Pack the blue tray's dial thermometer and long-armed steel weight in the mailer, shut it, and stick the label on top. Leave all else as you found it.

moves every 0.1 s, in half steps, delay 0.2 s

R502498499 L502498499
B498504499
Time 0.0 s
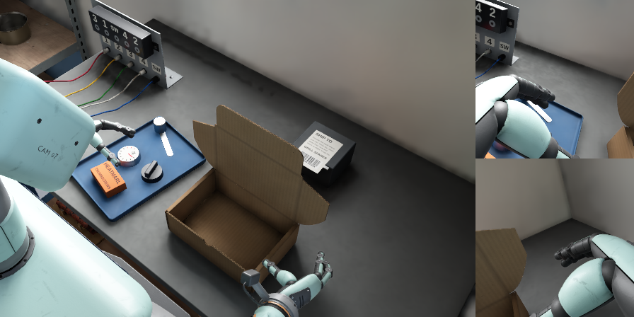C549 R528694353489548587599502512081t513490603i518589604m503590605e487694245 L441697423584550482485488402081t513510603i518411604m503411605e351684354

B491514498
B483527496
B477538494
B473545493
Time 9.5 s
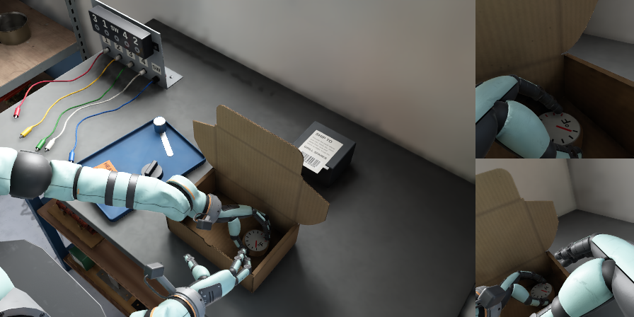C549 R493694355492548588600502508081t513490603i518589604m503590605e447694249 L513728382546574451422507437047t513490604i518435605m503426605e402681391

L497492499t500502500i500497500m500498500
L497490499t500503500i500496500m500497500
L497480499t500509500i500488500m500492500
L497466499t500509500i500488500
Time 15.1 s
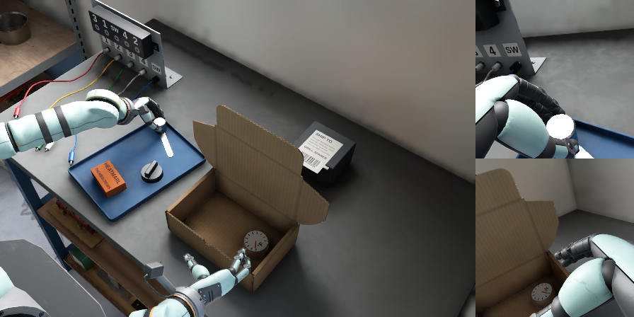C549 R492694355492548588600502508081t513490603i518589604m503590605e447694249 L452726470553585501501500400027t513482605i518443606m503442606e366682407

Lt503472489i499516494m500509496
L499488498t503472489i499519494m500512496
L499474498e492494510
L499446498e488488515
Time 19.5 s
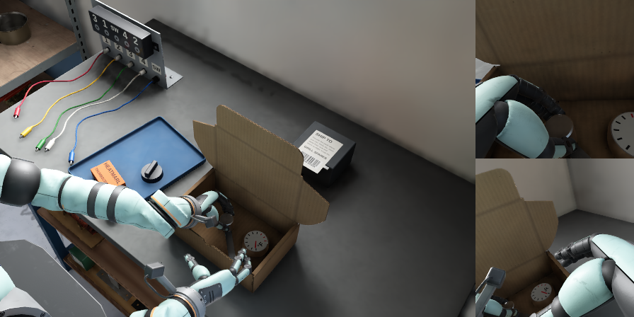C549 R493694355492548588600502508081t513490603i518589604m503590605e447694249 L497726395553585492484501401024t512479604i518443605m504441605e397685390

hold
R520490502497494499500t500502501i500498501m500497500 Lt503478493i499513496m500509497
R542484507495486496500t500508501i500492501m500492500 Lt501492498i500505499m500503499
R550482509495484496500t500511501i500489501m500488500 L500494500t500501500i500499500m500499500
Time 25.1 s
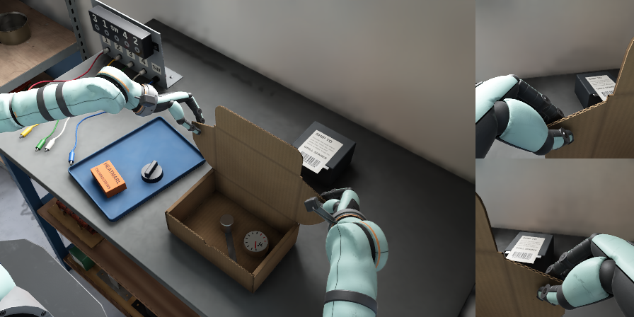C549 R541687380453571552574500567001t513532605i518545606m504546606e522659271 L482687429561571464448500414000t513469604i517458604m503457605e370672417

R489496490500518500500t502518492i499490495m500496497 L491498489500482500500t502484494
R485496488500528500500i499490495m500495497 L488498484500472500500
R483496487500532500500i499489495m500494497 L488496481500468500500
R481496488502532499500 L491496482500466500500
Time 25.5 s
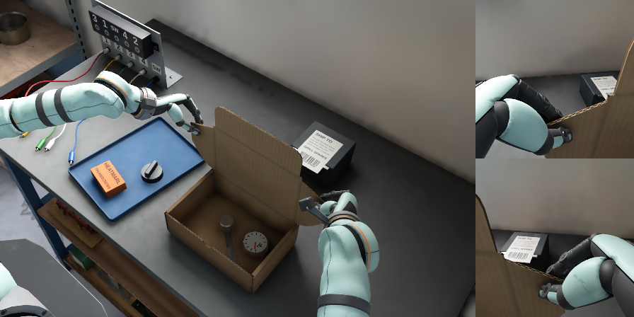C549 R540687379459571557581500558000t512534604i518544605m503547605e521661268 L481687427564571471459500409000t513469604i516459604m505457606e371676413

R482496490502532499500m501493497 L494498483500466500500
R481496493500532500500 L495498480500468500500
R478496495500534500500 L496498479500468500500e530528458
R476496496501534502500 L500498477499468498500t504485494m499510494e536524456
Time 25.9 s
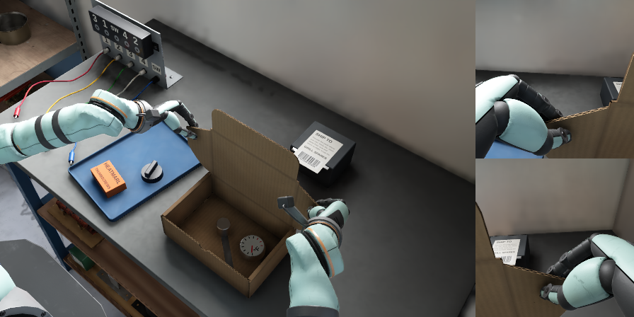C549 R537687376475571566593499537000t510535604i517544605m504548605e515669266 L479687424569571488483500401000t511468604i516459604m505456606e375684404

R474498500501532502500 L501498476499468498500
R473498502500530500500t506514494m500490495 L504498476500468500500
R473498502500532500500 L506498475500468500500
R472498504500530500500 L508498471500470500500
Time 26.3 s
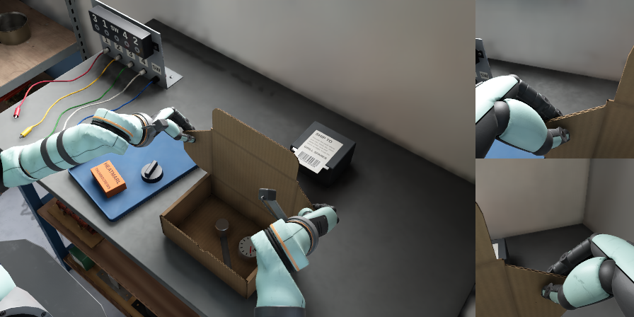C549 R534687375492571570599500512000t510536603i517545605m504549606e508678270 L479687421570571505507500400000t511467603i516457605m503456606e382689394

R466498507500524500500 L510498468500474500500t503486494m501507496
R462498512500522500500 L513498468500478500500
R462498514500522500500 L519498470500480500500t501485494m501505498e542496465
R464498518500518500500t506513495 L521500470500482500500e540492470
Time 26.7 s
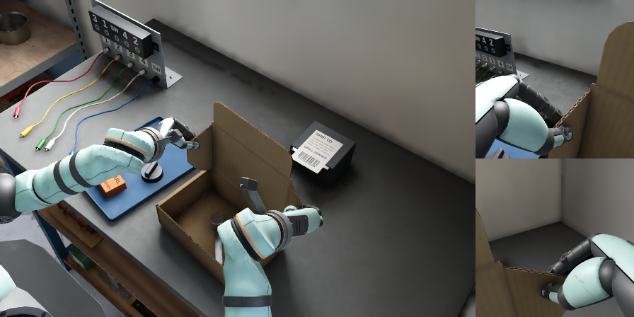C549 R529687376507570571600499492000t511536603i517545605m503548606e499686279 L480687416568571520528501404000t515468604i516456605m504459604e391691382

R465500519500516500500 L523500472499484498500e538490474
R466506507502512499500m500497499 L510506470502488496500t498485494i500513494e516496488
R464514487507504496500e483512480 L491516463507496493500i501512495e483510499
R461526472512498493500t500515494e492508446 L476528458510504489500e458522493
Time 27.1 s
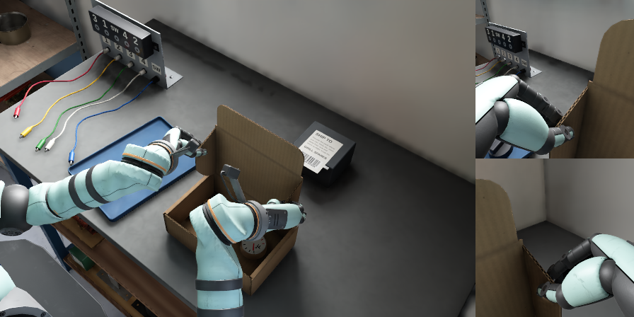C549 R524687378517570570598498478000t516534604i517548606m503544604e491691286 L483687411565570531541502409000t516468604i515456605m504458605e398690377

R464536466513494490500e494504430 L470538460510506489500
R468542468511494491500e494498430 L472542463510506489500
R474548474510494494500t498514494i500484494e488498439 L477546470511506491500t495485494i496512495
R482540483507494496500e484502456 L485538479507506493500
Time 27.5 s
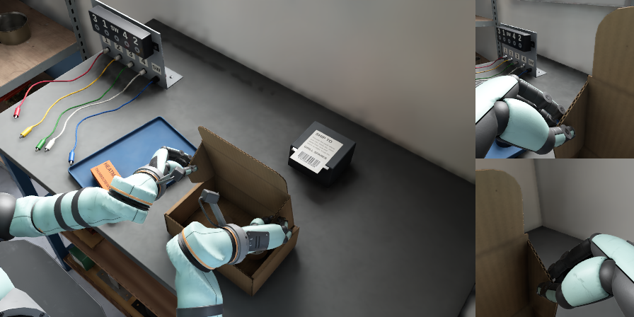C549 R518693370523561576597492477000t516535604i517549606m503544604e489692272 L477694404570561537541507409000t517468604i521455606m504459605e387695375

R490522495
L502508496
R493504504498496501500t498515494m500499500 L503504498498504501500i499513494
hold
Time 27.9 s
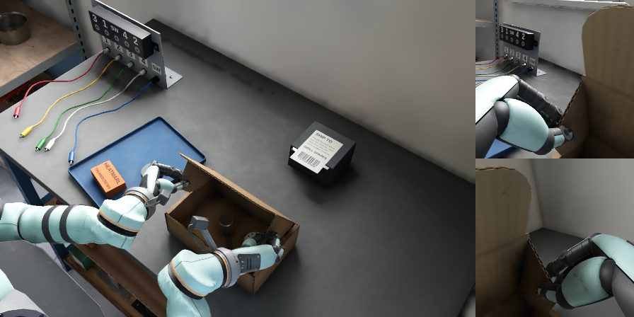C549 R516698367524557579597491478000t515534604i520548606m503543604e487692266 L475698402573557538541509409000t515469604i517455605m504459605e382696376

hold
hold
R494502506498504501500 L501500497t498492498i500506498m500503499
R493502504498512501500e463520523 Lt501500500i500500501m500500501
R492502505498516501500e450524529 L499500498t500501500i500499500m500499500
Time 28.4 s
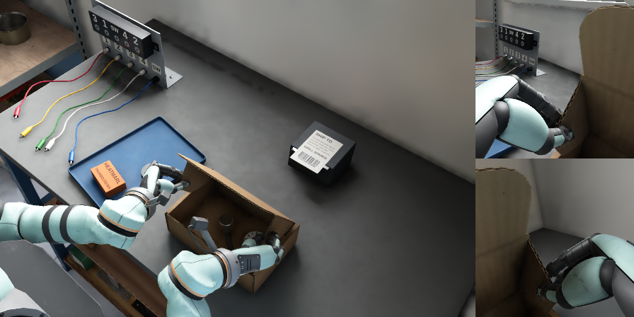C549 R516698367524557579597490477000t515534604i520548606m503543604e486693267 L475698402573557538540510409000t515469604i517455605m504459605e382696376

R492502505497514502500e454520529 L499498498t500502499i500499499m500498499
R493500504497508502500 L498498497t499502500i500497500m500498499
Rt498516493i497485493 L494496494t499503500i500499499m500497500
L480482487t499509500i500492499m500489500
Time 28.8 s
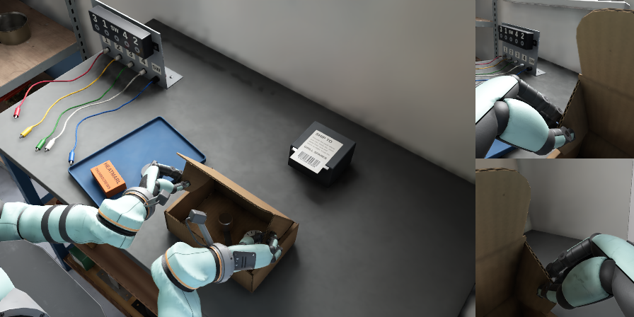C549 R516698368533557575594491466000t514534604i520546606m503543604e477697272 L474698401573557537540509409003t515470604i517452606m504457605e382696376

L465468482501502502500t499514500i500485498m500486499
R496502500 L462458484508506502500t499516500i500482497m500484499
L469454491517512504500t499510501i500486499m499486500
L478452499523518507500t499504500i500495500
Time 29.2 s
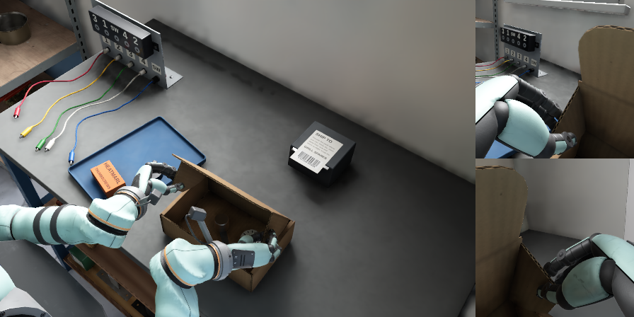C549 R516698368533557575593491466000t514533605i522544605m503543604e477697272 L469694399573558537538510408024t514480604i517441605m504446605e377697374

L484450505526522507500t499501500i500501501
L485448507529524508500e475486551
L485448507530524507500e476482555
Ri494486493m501500499 L487450506530522507500e478474563
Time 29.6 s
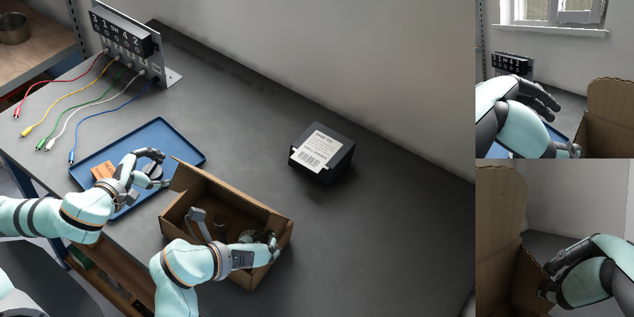C549 R516698368533557575594491466000t514533605i522544605m503543604e477697272 L465683399575555536524528407040t513487604i517433605m503435605e372695384

L489452502530522507500e482468565
L497458495529524508500e488466564
L505466490529524508500e496466559
L514474482529522508500e504464552
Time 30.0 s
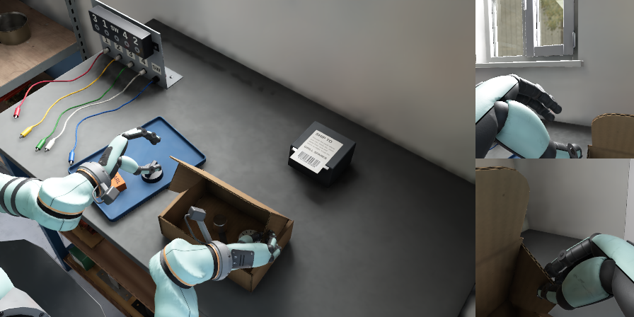C549 R516698368533557575594491466000t513533604i519545605m504544604e477697272 L463673400578551535506550413040t513487604i517434605m503434605e368689398

L520480476528522506500e513464544
L528486469528524506500e520466539
L532490464529524508500e528468534
Rt501517493i498486494m500500501 L532492461530524507500e532466532
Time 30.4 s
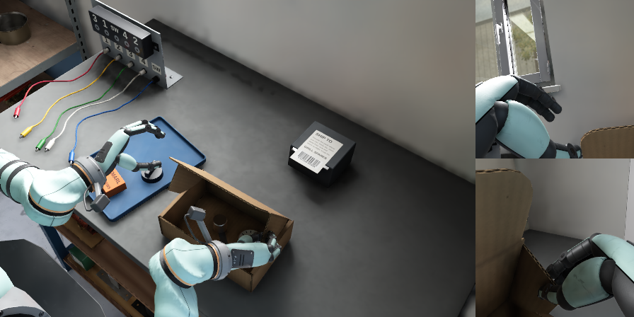C549 R516698368533557575594491466000t513533604i519545605m504544604e477697272 L467668395581549532488567427040t513487604i517434605m503434605e371681408

L534494460529524508500e535464530
L535494462529524508500e539464528
L532494464526522507500e536464524
L518494477515514505500
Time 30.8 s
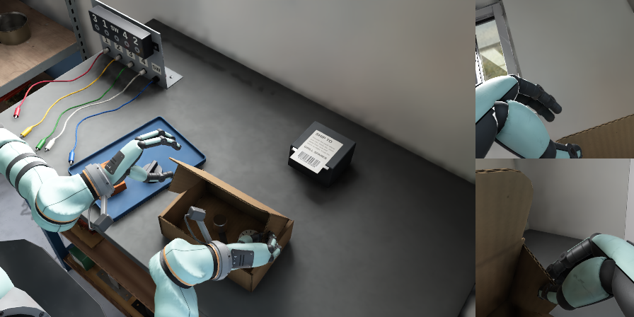C549 R516698368533557575594491466000t513533604i519545605m504544605e477697272 L474667387584547528473580447040t513487604i517434605m503434605e379674414

hold
hold
hold
L509510499500492500500t500497500i500502500m500503500
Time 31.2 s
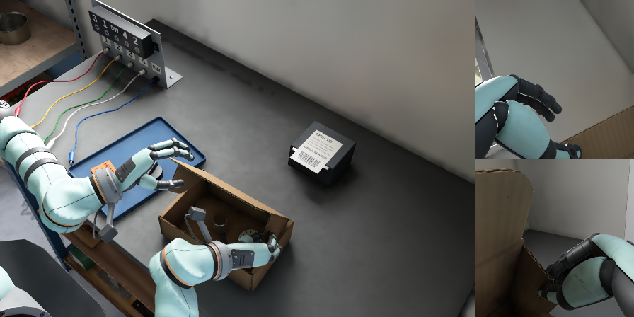C549 R516698368533557575594491466000t513533604i519545605m504544605e477697272 L478667383584547526466584457040t513487604i517434605m503434605e382671416

L520524497502486499500t500495500i500504500m500505500
L527524502502490499500t500495500i500504500
L530520510t500495500i500504500m500505500
L520510509t500496500i500504500m500505500
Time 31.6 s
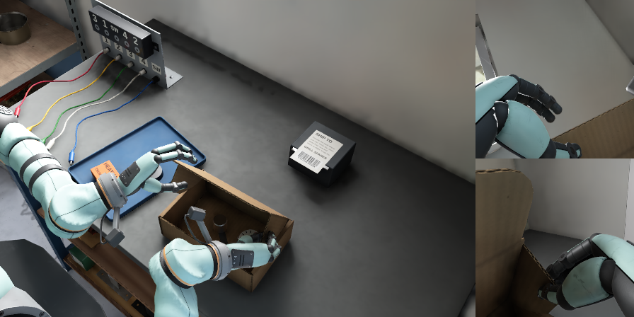C549 R516698368533557575594491466000t513533604i519545605m504544605e477697272 L481670383583547531469584456035t513484604i517436605m503438605e385675411

Lt500496500m500505500
Lt500496500i500504500m500505500
Lt500496500i500503500m500505500
Lt500496500i500504500m500505500
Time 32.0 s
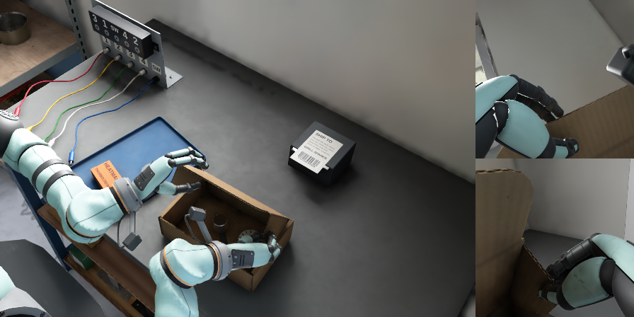C549 R516698368533557575594491466000t513533604i519545605m504544605e477697272 L485673385583547532469584456025t513480604i517441605m503443605e386675411

Lt500496500i500503500m500505500
Lt500496500i500503500m500505500
Lt500496500i500503500m500505500
Lt500496500i500504500m500505500
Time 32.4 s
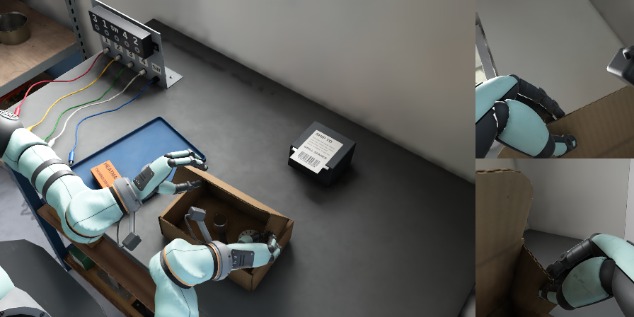C549 R516698368533557575594491466000t513533604i519545605m504544605e477697272 L484672385583547532469584455016t513475605i517445605m503449605e386675411

Lt500495500m500505500
Lt499495500i500504500m500505500
Lt499495500i500504500m500504500
Lt500495500
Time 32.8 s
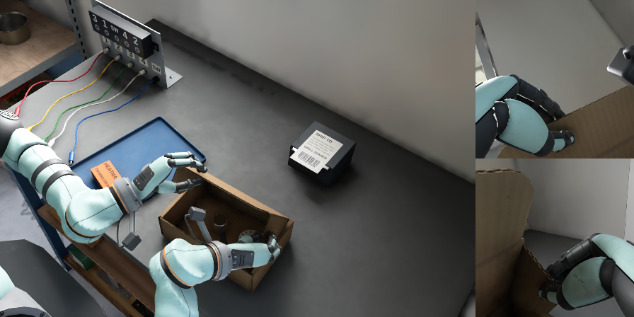C549 R516698368533557575594491466000t513533604i519545605m504544605e477697272 L484672385583547532469584455006t513471605i517448605m503455605e386675411

Lt500501500i500504501m500501500
Rt501515494i498487494 Lt500501499i500504500
R497500499t500506498i499495498 Li500505500
Rt500499500i500501500 Lt500495499i500503499m500502499
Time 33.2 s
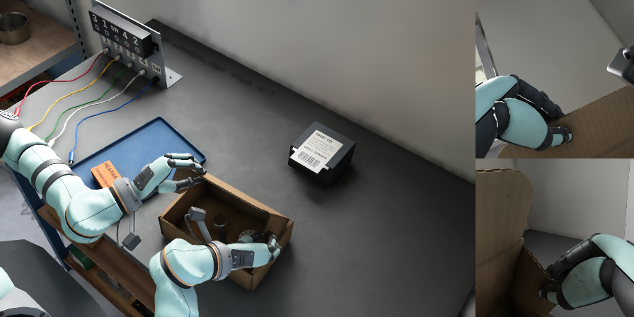C549 R516698368533557575594491466000t513533604i519545605m504544605e477697272 L484672385583547532469584455002t513469605i517452606m503456606e386675411

R496498498t500499500i500501500m500501500 Lt501487497i500506498m500505498
Rt500498500i500502500m500503500 Lt502480493i500509495m501506496
R498496497t500498500i500502500m500503500 Lt502479492i499511495m501507496
R497496495t500496500i500505500m500505500 Li499512495m501508496
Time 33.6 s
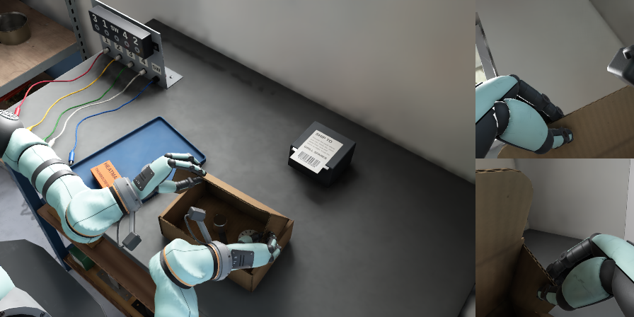C549 R515698368533558575594491466002t513532605i519547606m504545605e476697272 L484672385583547532469584455000t513468605i517455606m503457606e386675411

R491486482t500491500i500510500m500510501 Li499513495
R485474469t500486500i499514500m500512501 Lt501483492m500509495
R494468468499496503500t500482500i499517500m500516501 Li499513494
R510470478498492508500t500481500i499518500m499518500
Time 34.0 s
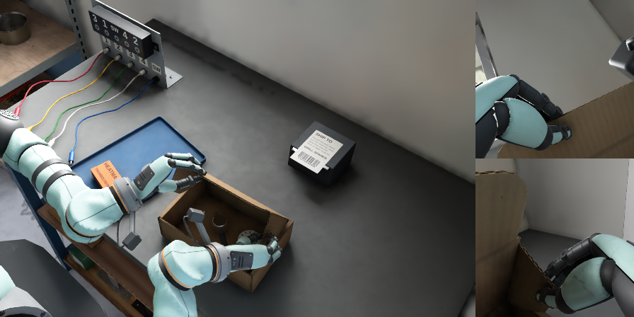C549 R514696365532558575594491466014t513526605i519553606m504552605e475697269 L484672385583547531469584455000t514466604i518454606m504457606e386675411

R532474494496486517500t500480500i500519500m499519500e537488498
R550476509494480525500t500485500i500514500m499516500e557482509
R560476517494478528500e566476515
R561476519495476526500m500505499e570470518
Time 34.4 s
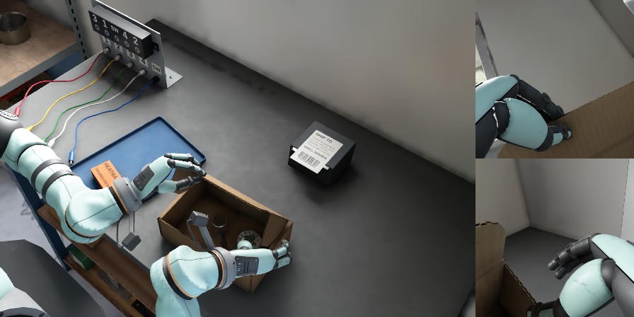C549 R518691362521562576597499474057t513504605i518575606m503573606e482695268 L484672385583547531469584455000t514466604i519455605m504457605e386675411

R557480519494476525500e568468519
R549484522493476526500e563466522
R536488527494476528500e556466529
R521496534494478528500e546468535
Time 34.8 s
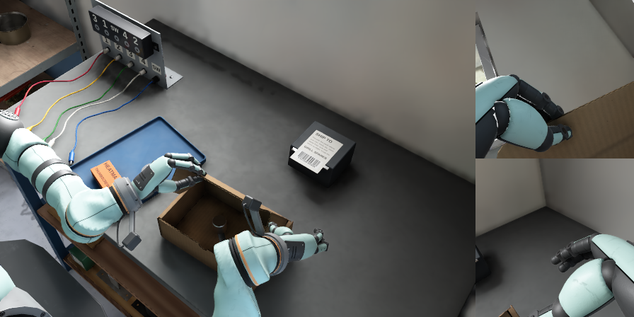C549 R531687366494567574598518491070t513498605i518580606m503580605e497688272 L484672385583547532469584455000t514466604i518455605m504457605e386675411

R503506543494478528500
R490512551495476526500
R483518556495476526500
R481520557493478526500
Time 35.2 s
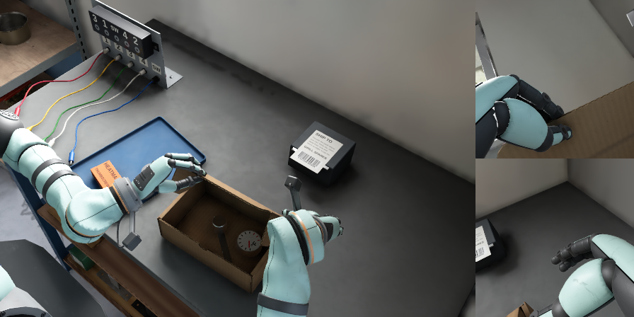C549 R534688375467566567592539507070t513498605i518580606m503580605e505682281 L485672385583547532469584455000t514466604i518455605m504457605e386675411

R480520555493478526500
R477520554495476526500
R475520551495476526500
R471522548494478525500
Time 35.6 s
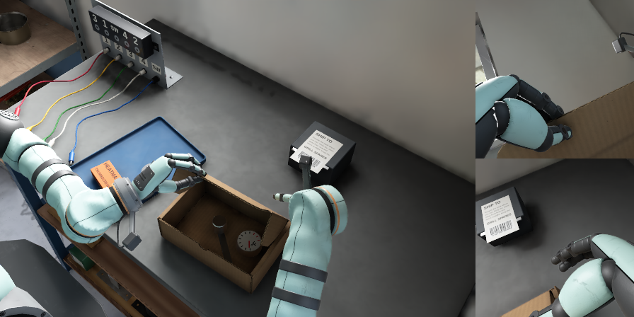C549 R529693387443560556580557520070t513498605i518580606m503580605e507677294 L484672385583547532469584455000t514466604i518455605m504457605e386675411

R466522544494478525500
R459522540494478528500
R454524536493476526500
R453524534494476525500
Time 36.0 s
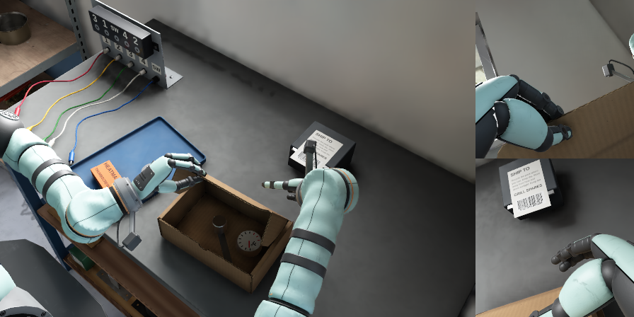C549 R522698397423548542562573530070t513498605i518580606m503580605e507673307 L484672385583547532469584455000t514466604i518455605m504457605e386675411

R454524529494478525500
R456524525494478525500
R462522512496486517500
R472520496
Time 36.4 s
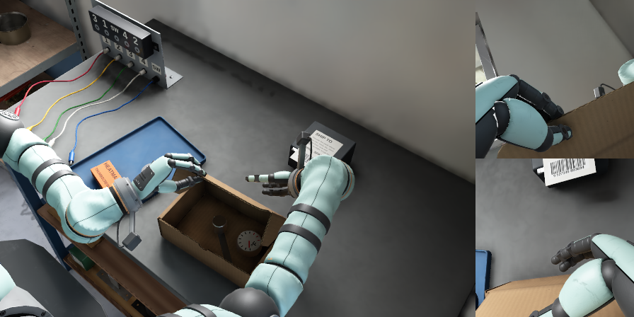C549 R512703404409532524539585536070t513498605i518580606m503580605e504666322 L484672385583547532469584455000t514466604i518455605m504457605e386675411

R486512492
R494502494500500500500
hold
hold
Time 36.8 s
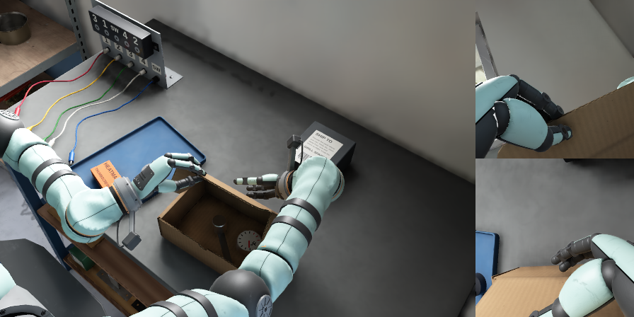C549 R507707404406528520534587536070t513498605i518580606m503580605e502667322 L484672385583547532469584455000t514466604i518455605m504457605e386675411

L494508490512500493500
L487518482524500482500e501506494
L486524481530500479500e503506493
L488526481531500478500e505508490
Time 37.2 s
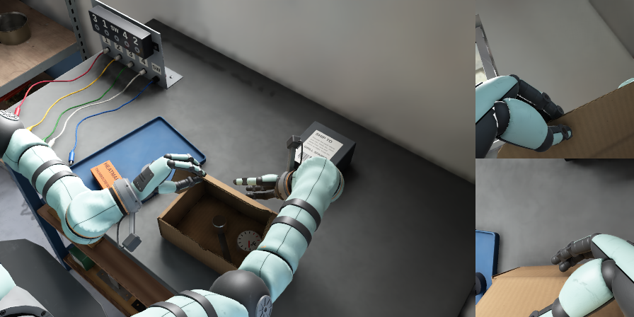C549 R507707404406528520533587536070t513498605i518580606m503580605e502667322 L484674384584541534473588461000t514466604i519455605m504457605e386676410

R499496498499500498500 L490530485531500478500
R497498499498500497500 L491534489530500479500
R496498500496500493500 L493536493529500482500t500484494i498514494m500510495
R496498500493500493500m499499501 L498538497524500485500
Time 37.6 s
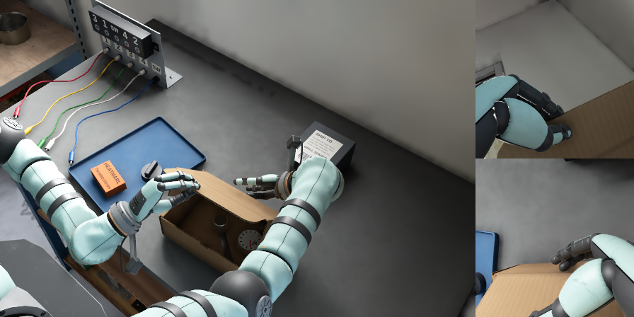C549 R507707404406529520534587536070t513498605i518580606m504582605e502667322 L481679380589518541488598482000t514465604i519454606m504457606e386678407

R494500499493500493500m498497501 L504538502515500490500
R493502500493500493500 L507536507507500496500
R491504501491500494500m494492502 L510534513t501484493i499514494m502509496
R490504499490500495500m492489502 L512532516
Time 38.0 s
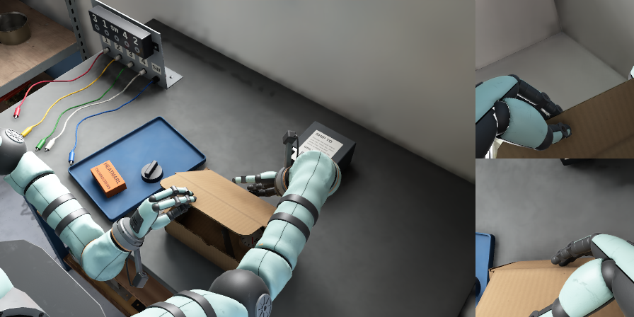C549 R507706405409535519540585534073t513498605i518580606m509587604e502667322 L480685378590503543499600497000t514464604i518453606m502456606e387681403

Rm491487502 L513522518
R492506495494500501500m490484502 L512512516
Rm490482502
Rm492484501 Lt501484492i497511495
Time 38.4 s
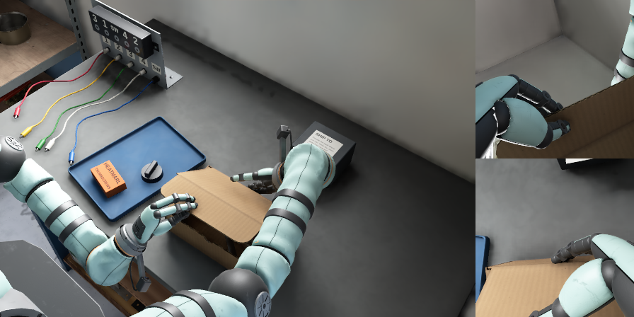C549 R506706405411541518545584531074t513498605i518581606m509588604e502667323 L481690380590502543499600497000t515462603i520452606m504452608e387682402

Rm494486500 Lt502482492i497508497
L501500502
Rm497488500
Rm498488500 Lt503480491
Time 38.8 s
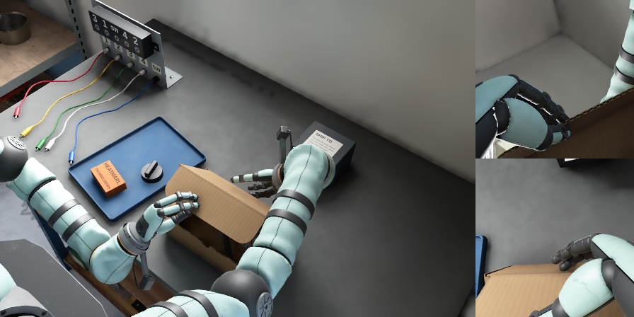C549 R506707405411541518545584530070t513498605i518581606m502581605e502667322 L481690380590502543499600497000t513465604i518455605m504451608e387682402

hold
hold
R491498494503500498500m499488500 L502514496494500506500t502486495i500506498m500510496e505500497
R489500490512500493500m499488499 L501526490489500509500t501496499i500502499m500503499
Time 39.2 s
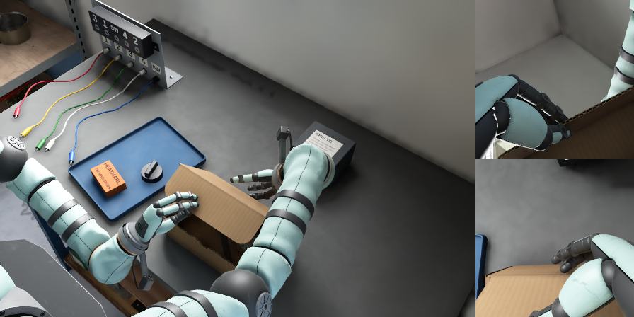C549 R506707405410541518544584530070t513498605i518581606m500581606e502667322 L481690380590502543499600498000t513465604i518454605m504451608e387682402

R488500489515500490500m500488499 L501538490482500513500t500501500i500499500m500501500
R488500489517500489500 L501544494477500516500t501501500m500501500
R489502490518500491500 L502542499472502520500t501500499i499499499m500504498
R489504490518500491500m500488500 L501536502470502521500t502499499i500499499m500507497
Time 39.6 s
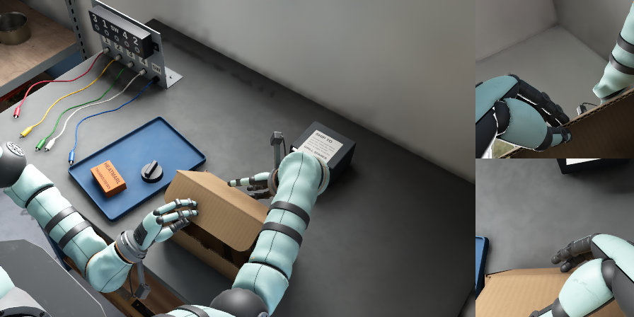C549 R505708403414546523552576539070t513498605i518581606m501581605e502673315 L480697378590513543492599488012t511470605i518452606m504440611e386685398

R489504490519500488500m501489500 L500532500469500522500t502502499i500494500m500508496
R489502490520500487500 L499524498470500521500t501509499i500489500m499502494e492500503
R488502489522500486500 L497520495472500520500t500513500i500487500m499494495
R491502489522500486500m501495500e474532469 L496514493474500519500i500491500
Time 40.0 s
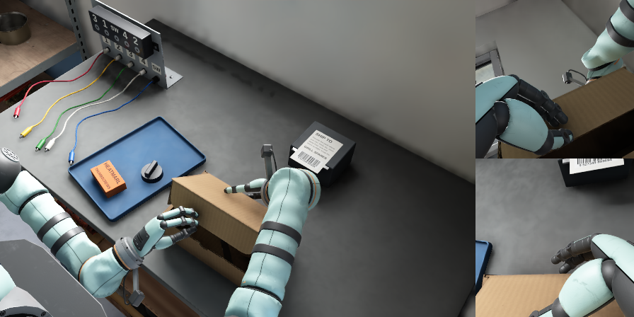C549 R504709402419550530558564550068t513498605i518581606m502576605e499680308 L480705377586534537478592467014t513472604i518448605m505443607e383686398

R493502493515500490500t498501500m501497500 L495508496484500512500m498494498
Rt496501499m501499499 L497500499
Rt494501499m501500499 L501498502498500501500m499497500
Rt493501499m501502499 L501498502m499498501
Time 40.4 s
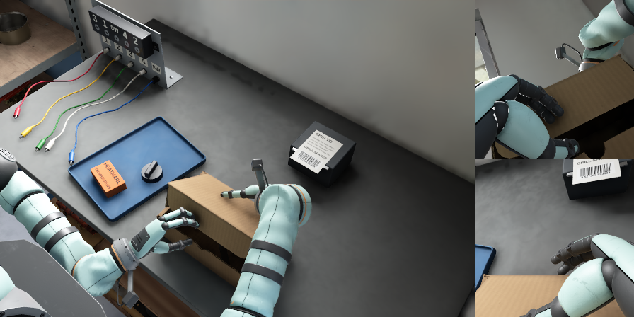C549 R503709401422552535562554557067t517498605i518581606m503574605e495684303 L479707376583545533470585457031t513482604i518439605m503439602e382687398

Rt492501500m501503500 Lm500499501
R496500498501500497500t492501500m500504501 L498498501498502501500m500499502
R494504494513500490500t491502500m500505501 L496508498493508504500m500499503
R491508489524498482500t491502500 L493520493488510507500
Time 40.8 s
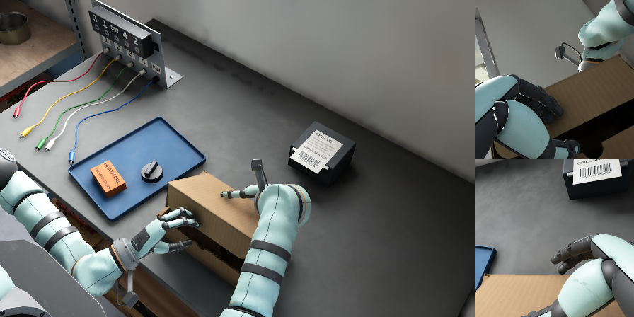C549 R503709401423552536562554556069t516498604i518581606m504577605e495684303 L479708376583546532470585456031t513483604i518439605m503439602e382687398

R490510487528500480500t490502500 L492524491486508511500m500496504
R491512489528500480500 L492522491486504511500m500494504
R492512491523500484500t489501499 L495516492489502509500m500493503
R494510494518500487500t488500499 L497512495492500505500m500492502
